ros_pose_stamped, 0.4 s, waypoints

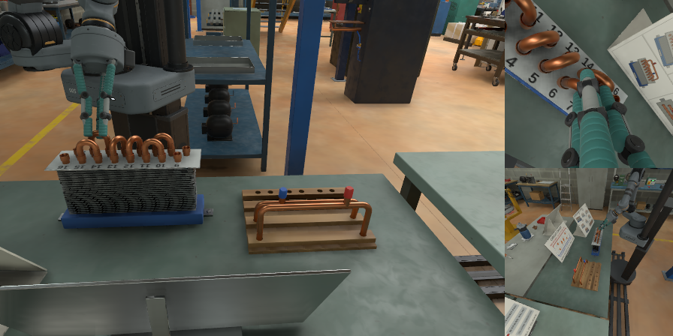R 330 242 208, 50 29 -81, 71 39 58, 17. Base. Camera 773 774 483, -80 -34 -49, -41 91 3
pose: {position: {x: 0.3303, y: 0.2420, z: 0.2077}, orientation: {x: 0.483, y: 0.821, z: 0.265, w: 0.150}}
gripper: {position: 0.0174}
base: {forward: 0.0000, left: 0.0000, turn_left: 0.000}

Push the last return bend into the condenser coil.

pose: {position: {x: 0.3305, y: 0.2424, z: 0.1974}, orientation: {x: 0.482, y: 0.822, z: 0.263, w: 0.149}}
gripper: {position: 0.0131}
base: {forward: -0.0001, left: 0.0000, turn_left: 0.000}
